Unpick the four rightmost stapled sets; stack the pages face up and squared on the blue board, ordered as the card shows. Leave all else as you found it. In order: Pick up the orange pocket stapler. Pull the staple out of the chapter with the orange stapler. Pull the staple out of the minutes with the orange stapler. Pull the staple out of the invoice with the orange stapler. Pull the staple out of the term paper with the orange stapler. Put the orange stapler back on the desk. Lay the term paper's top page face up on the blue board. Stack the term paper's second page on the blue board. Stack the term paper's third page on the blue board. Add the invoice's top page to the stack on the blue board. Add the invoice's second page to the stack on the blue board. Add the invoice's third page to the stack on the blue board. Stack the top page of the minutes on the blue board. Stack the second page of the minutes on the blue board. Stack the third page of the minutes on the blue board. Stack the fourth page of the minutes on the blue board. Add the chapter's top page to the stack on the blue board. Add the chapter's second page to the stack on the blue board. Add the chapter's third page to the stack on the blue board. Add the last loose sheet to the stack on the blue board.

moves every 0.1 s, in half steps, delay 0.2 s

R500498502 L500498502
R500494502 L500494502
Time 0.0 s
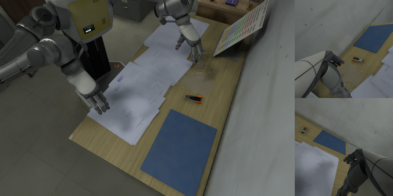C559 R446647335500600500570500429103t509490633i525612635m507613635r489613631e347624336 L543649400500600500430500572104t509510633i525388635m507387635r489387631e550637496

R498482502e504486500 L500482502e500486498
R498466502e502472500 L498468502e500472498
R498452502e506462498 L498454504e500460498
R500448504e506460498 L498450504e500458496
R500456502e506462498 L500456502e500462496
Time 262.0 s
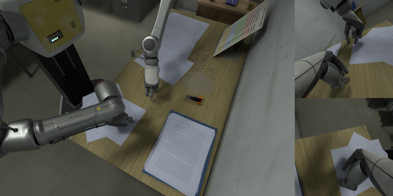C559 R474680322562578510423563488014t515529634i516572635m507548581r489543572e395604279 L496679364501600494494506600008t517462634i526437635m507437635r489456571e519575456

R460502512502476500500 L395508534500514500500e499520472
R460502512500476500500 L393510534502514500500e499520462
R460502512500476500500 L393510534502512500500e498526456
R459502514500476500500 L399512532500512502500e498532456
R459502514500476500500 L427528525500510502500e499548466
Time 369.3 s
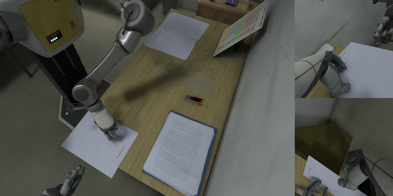C559 R427692274546500589500600500014t515529634i517572635m507547580r489543571e342626278 L451689314501600499432501573043t514479634i525419635m507420635r490456571e488596392

L500470502i500502500
Lm500501499
hold
L502498502i500501500
Li500501500
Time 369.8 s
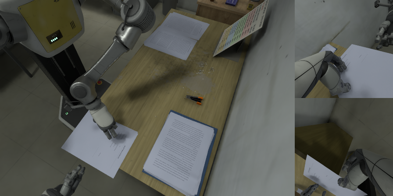C559 R427692274546500589500600500014t515529634i517572635m507547580r489543571e342626278 L451684314500600500431500573044t514479634i526418636m507419636r490456571e488592392

hold
R500498504 L502498504
L502496506
hold
hold
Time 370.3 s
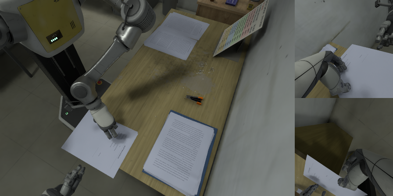C559 R427692274546500589500600500014t515529634i517572635m507547580r489543571e342626278 L452684314500600500431500573043t514479634i526420636m507419635r490456571e488592392

hold
R507498518500498500500 L523492521
R515498535500496500500t501502500i500499500 L548484540e537480537
R524496549i500498500 L560482550
R524496551t501507499i501494499m500500498r500500499 L560482550
R516498539t501502500i500498500m499500500r500500501 L556482546
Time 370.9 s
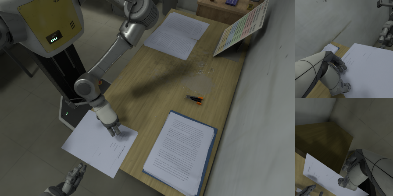C559 R429692277545500589500600500013t515530634i517572635m507547580r489543571e342626278 L457682318500600500431501573043t514479634i526420636m507419635r490456571e493590396

R509500526t501503500i500496500r500500501 L556482546e536476549
Rt500502501m500500501 L558482548
R500498506t501503500i500496500 L560482548m500501500
Rt501504500i500496500 L562482546500502500500t500497500i500502500m500502500r500500499
Rt501505500i500496500 L562484542500504500500t500500501m500501500r499500500e530480559
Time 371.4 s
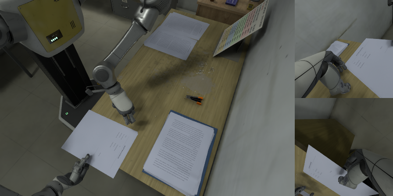C559 R433692285544500590500600500005t516535634i517567635m507547580r489543572e341627278 L472678330500600499432501573043t514479634i526420636m507419635r490456571e504584410

Ri500496500 L564486538500506500500t500498500m500501500e526478557
Rt501504500i501496500 L567486533500508500500t500493499i500504499m500504499r500500499
Rt501504500i501495500 L569486529500510500500t500499500i500501500m500500501r501500500
R500492504498500500500t501504500i501495500 L571488525500510500500t500495500i500503500m500502500
R500466504490500504500t500504500i500495500 L573490521498512498500t500501500i500500501m500501500r500500501
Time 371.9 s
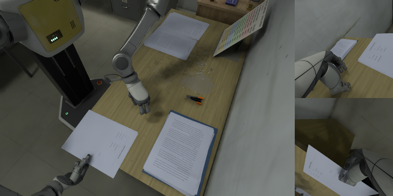C559 R433692285545500590500600500000t517541634i517561635m507547580r489543572e341626278 L489674340500600499435501576037t514476634i526423635m507422635r489456571e512579427

R500438504482500509500t501505500i501494499 L573492517498516498500t500497500i500502500m500503500e514490549
R502422508482502509500t501507499i501493498e485424485 L573492515498518500500t501489498i499506499m500506499r500500498e510492542
R502418510486502507500i500496499 L574492511498518500500t500498500i500504499m500502500r499500500e507492536
R504418512490502506500t501511497i501490497m500500499r500500498 L574494509496518500500i501500500r500500501e505494528
R504416512490502506500t502516494i503484494m500500496r500500497 L574494509496518498500t500497500i500502500m500503500r500500499e503492520
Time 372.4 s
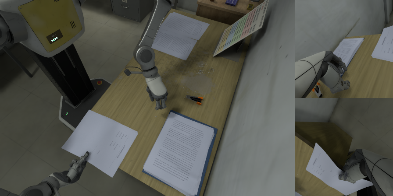C559 R433683286545510589496599491000t517542636i518558636m507547580r489543572e338616276 L508672345501600499445502584027t515470634i525427635m507426635r489456571e517577441

R504412512490502504500t502519493i503481493r500500497 L574492509498518498500t500501501i500500501m500501501r500500501e503494516
R503406514490504504500t502519493m500500496r500500497 L574492509498518498500t500498500i500503500m500504500r500500501e500492510
R505402514490504506500t502519493m500500497r500500497 L574494509498520500500t500498500i500501500m500501500r500500501
R507398514490504506500t502519493m500500497r500500497 L574494509498520500500t501488497i499506498m500506498r500500498
R511396514488506506500t502519493m500500497r500500497 L574494507496518498500t500501500i500501500m500501500r500500499
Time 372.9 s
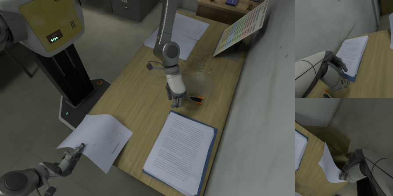C559 R435661289547521586490598481000t517542636i517558636m507547576r489543568e333598275 L528671346501600497460503592023t515468634i526429635m507429635r489456571e518574447

R517396515488510506500t502520493m500500497r500501497 L574494507496518498500t500501501i500503501m500504501r500500501
R533402515490518506500t502520493m500500497r500501497 L574494509498518498500t500501502m500503501r500500501
R549412514494528504500t502520493m500500497r500501497 L570492507498516498500i500505500m500504500
R556434510496534504500t502520493m500501498r500501498 L544494506498510500500t500498499i500503499m500502499
R562452510498538502500t502520493m500501498 Lt501490497i499506498m500506498r500500498
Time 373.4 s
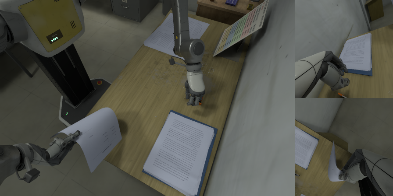C559 R439635292553533578482594473000t517542636i518558636m507547571r489544563e331585277 L547670348501600495477505597015t516465634i525434636m507434636r489456571e515569441

R564464509500540500500t502520493m500501499r500502499 Lt500497500i500501500m500501500r500500499
R562468510500540500500t502520493m500501499 Lt500493498i500503499m500503499r500500498
R562472508498540500500t502520493 Lt501489496i499505498m499504498r500500497
R564474509498540500500t502520493e558482494 Lt499504501i501498501m500498501r500500502
R566478509500540500500t502520493e560486494 Li501496502r500500503
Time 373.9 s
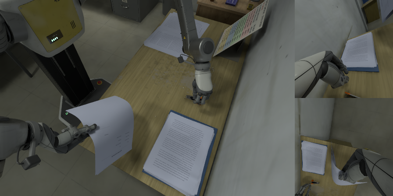C559 R456623292575535555471594479000t517542636i518558636m507548568r489547560e339581275 L553669348501600494482506598003t517458633i525439635m507439634r489456570e514569438

R570482511500540498500t502520493e568486495
R572490511500540496500t502520493e570494495
R575496513498540494500t502520493
R577504515498540492500t502520493
R581512517498540490500t502520493
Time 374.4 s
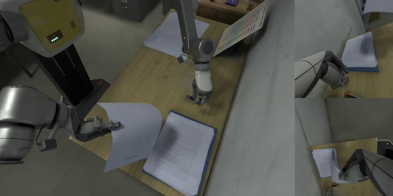C559 R475618293590534526467594490000t517542636i518558636m507549568r489547560e354578274 L553669348501600494481506598008t517461634i526437636m507437635r489456572e514569438

R583520517498538488500t502520493
R585526519497538484500t502520493
R585534519497538484500t502520493
R585540521497536482500t502520493
R587544521497536482500t502520493
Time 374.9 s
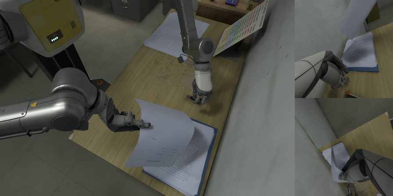C559 R497622295597525493475597499000t517542636i518558636m507549568r489547560e376577275 L553669348501600494481506598008t517462634i526437636m507437635r489456572e514569438

R587546521495536480500t502520493
R587546521495536480500t502520493
R581550519497534482500t502520493
R545568516498522490500t502520493e570548539
R504590512t502520493
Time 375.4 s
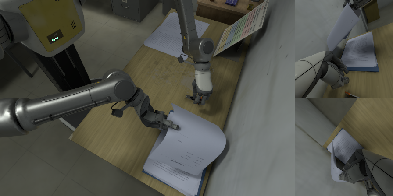C559 R521633298592508462492600502000t517542636i518558636m507549568r489547560e404585284 L553669348501600494481506598008t517462634i526437636m507437635r489456572e514569438

R480600507500502502500t502520493
R476600507504502504500t502520493
R474596509506500510500t502520493e504550506
R472592513507500514500t502520493e506542508
R472582513509500518500t502520493e506534508
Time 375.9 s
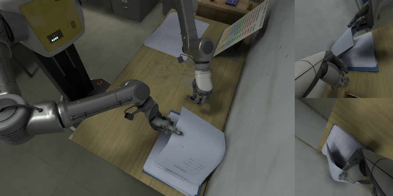C559 R524655300588505453495600503000t517542636i518558636m507549568r489547560e413599289 L553669348501600494481506598008t517462634i526437636m507437635r489456572e514569438

R472570513511500522500t502520493
R472552513513500526500t502520493
R472536513515500527500t502520493 L496498494
R476520511513500526500t502520493 L486498459
R478510509511500524500t502520493 L475498427
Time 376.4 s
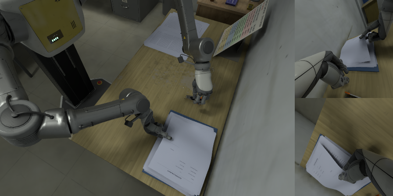C559 R518676304585524454479597511000t517542636i518558636m507549568r489547560e413606290 L553669348501600494481506598008t517462634i526437636m507437635r489456572e514569438

R486504505509500514500t502520493 L478498439
Rt502520493 L489498474500500498500
Rt502520493
Rt502520493
Rt502520493
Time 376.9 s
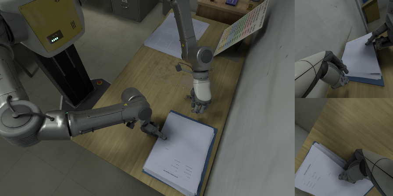C559 R513680305580541457464591520000t517542636i518558636m507549568r489547560e414606290 L550670336501600494482506598008t517462634i526437636m507437635r489456572e511570427

Rt502520493
R498498498t502520493 L496498500
R496498498t502520493 L494498502
Rt502520493
Rt502520493
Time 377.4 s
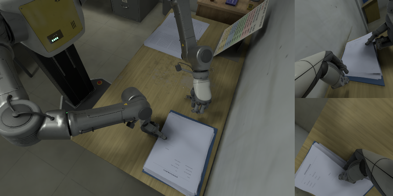C559 R514680305580541457464591519000t517542636i518558636m507549568r489547560e414606290 L550669337501600494482506598008t517462634i526437636m507437635r489456572e511570428

Rt502520493
Rt502520493
Rt502520493 L493500480
Rt502520493 L484502443
Rt502520493 L475506413
Rt502520493 L474514405e458550408
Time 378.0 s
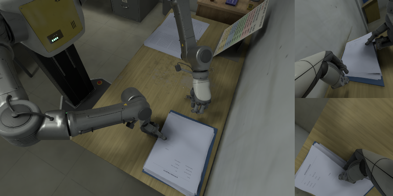C559 R513680305580541457464591519000t517542636i518558636m507549568r489547560e413606290 L550670336501600494481506598008t517462634i526437636m507437635r489456572e511570427

Rt502520493 L479536425e478580437
Rt502520493 L486568460e495598470
Rt502520493 L496574490e503594486
Rt502520493 L498552500
Rt502520493 L498526504
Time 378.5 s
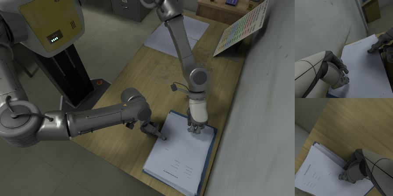C559 R513680305580541457464591520000t517542636i518558636m507549568r489547560e413606290 L545678316501600495482505598008t517462634i526437636m507437635r489456572e504584410

Rt502520493 L496510504
Rt502517494i503484494m500500501r500500501 L498502502
Rt501509496i501493497m500499505r500498505
Rt500499498i500503499m500501508r500497507
Rt499495499i499506499m500499510r500499506
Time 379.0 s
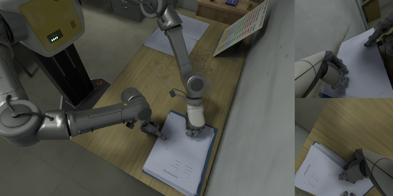C559 R513680305580541457464591519000t517542636i518558636m507549568r489547561e414606290 L545686316501600494482506598008t517462634i526437636m507437635r489456572e504591410

Rt499494500i499507500m500499508r500499506
Ri499505500m500499504
Ri500501500
Lt500501501
R502494500502500508500t500498500i500502500
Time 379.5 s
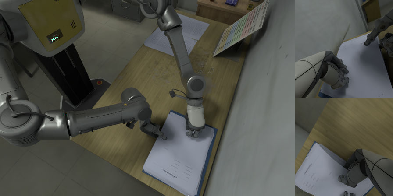C559 R513680305580541457464591519002t516537634i517564635m507547580r489544570e413606290 L545686316501600494482506598008t517462634i526437636m507437635r489456572e504591410

R506488498509500522500
R508484498515500529500t499497500i499503500 Lt500501500
R506486498519500533500i499503500
R500490500519500533500t499497500i499503500
R496490502517500531500t500497500i500503500
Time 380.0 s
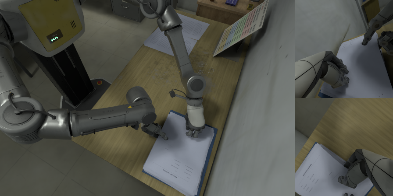C559 R514679305574553460453585525006t516534634i517566635m507547580r489544571e416605292 L545686316501600494482506598008t516462635i526437636m507437635r489456572e504591410

R482490511513500528500i500503500
R465492519511500524500t500497500i500503500 Lt500501500
R455488526509500516500
R453482524504500508500
R465482517
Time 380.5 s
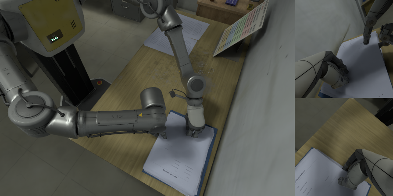C559 R510678307557576469432565535012t515530634i517571635m507547580r489544571e421605296 L545686316501600494482506598008t516462634i526437636m507437635r489456572e504591410

R482490509
R494496504 Lt500501500
hold
hold
hold
